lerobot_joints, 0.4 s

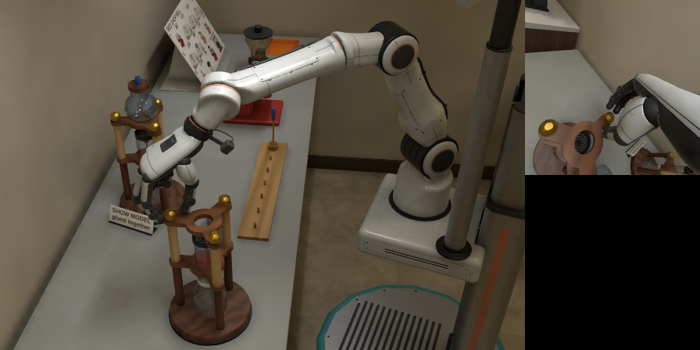R joints -47 20 79 -19 51 -3, 538 520 327, -1 1 -100, 77 64 0, 40, tips 21 36 177, 34 97 178, 9 97 178, -14 58 93, -31 55 84. Torso joints 471. Base. Camera -103 1466 1244, 32 -74 -59, -92 -40 -1
{"j1.pos": -46.7, "j2.pos": 20.2, "j3.pos": 79.4, "j4.pos": -18.8, "j5.pos": 51.0, "j6.pos": -3.4, "grip.pos": 29, "thumb_x.pos": 21.2, "thumb_y.pos": 35.7, "thumb_z.pos": 176.7, "index_x.pos": 33.6, "index_y.pos": 97.1, "index_z.pos": 177.9, "middle_x.pos": 8.6, "middle_y.pos": 96.9, "middle_z.pos": 177.9, "ring_x.pos": -13.9, "ring_y.pos": 57.5, "ring_z.pos": 93.3, "little_x.pos": -30.7, "little_y.pos": 55.4, "little_z.pos": 84.2, "t1.pos": 471.0, "forward.pos": 0.0, "left.pos": 0.0, "turn_left.pos": 0.0}

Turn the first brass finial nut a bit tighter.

{"j1.pos": -42.5, "j2.pos": 22.1, "j3.pos": 76.8, "j4.pos": -0.5, "j5.pos": 53.5, "j6.pos": -35.2, "grip.pos": 30, "thumb_x.pos": 21.3, "thumb_y.pos": 35.5, "thumb_z.pos": 176.7, "index_x.pos": 33.5, "index_y.pos": 97.5, "index_z.pos": 177.9, "middle_x.pos": 8.6, "middle_y.pos": 97.0, "middle_z.pos": 177.8, "ring_x.pos": -14.0, "ring_y.pos": 57.7, "ring_z.pos": 92.7, "little_x.pos": -30.5, "little_y.pos": 55.4, "little_z.pos": 84.2, "t1.pos": 471.0, "forward.pos": 0.0, "left.pos": 0.1, "turn_left.pos": 0.0}
